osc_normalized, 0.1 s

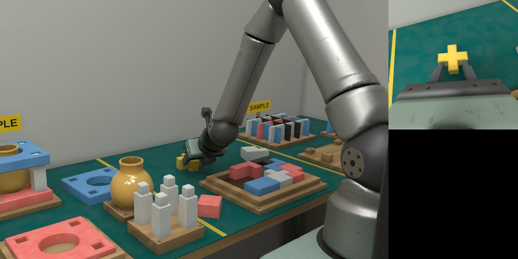R 617 -80 35, 76 -21 -61, -26 -97 0, 45. Base. Camera -258 638 440, 75 -61 -27, -63 -78 2

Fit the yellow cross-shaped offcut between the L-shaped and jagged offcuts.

[-0.003, 0.001, -0.001, 0.000, 0.000, 0.000, 0.67, 0.000, 0.000, 0.000]
